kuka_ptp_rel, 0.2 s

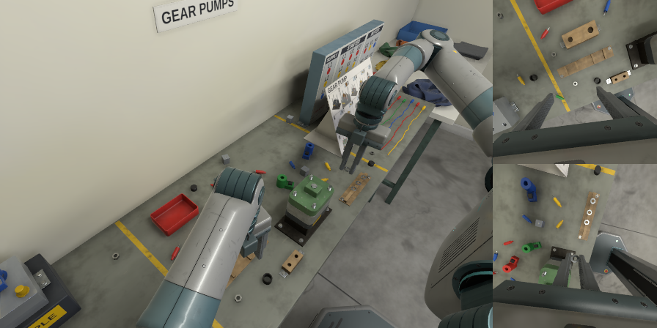R joints 104 43 -95 135 -79 86 -3, 421 -168 181, 0 0 -100, -100 -9 0, 20. L joints 101 61 -95 129 98 -90 53, 465 297 171, 0 0 -100, -26 -96 0, 108. Torso joints 714. Base. Camera 271 525 777, 45 -57 -69, -76 -65 4

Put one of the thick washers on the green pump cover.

R: PTP_REL {A1 0.92, A2 -6.25, A3 1.72, A4 -5.46, A5 2.23, A6 0.82, A7 0.96}
R: GRIP(0.0)
